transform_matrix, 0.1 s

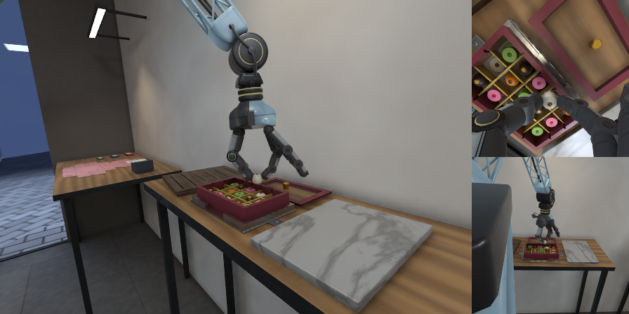R 644 -302 85, 3 -3 -100, 64 -76 4, 18, tips 0 -23 176, 30 109 169, 0 19 178, -30 109 169. Camera 221 -690 232, 66 73 -18, 73 -68 -6
matrix: 0.764 0.645 0.027 0.644 0.645 -0.763 -0.031 -0.302 0.001 0.041 -0.999 0.085; gripper: 0.018; thumb: 0.000 -0.023 0.176; index: 0.030 0.109 0.169; middle: 0.000 0.019 0.178; ring: -0.030 0.109 0.169

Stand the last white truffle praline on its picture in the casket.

matrix: 0.466 0.884 0.027 0.627 0.885 -0.466 -0.011 -0.251 0.003 0.029 -1.000 0.085; gripper: 0.003; thumb: 0.000 -0.019 0.175; index: 0.030 0.115 0.164; middle: 0.000 0.014 0.176
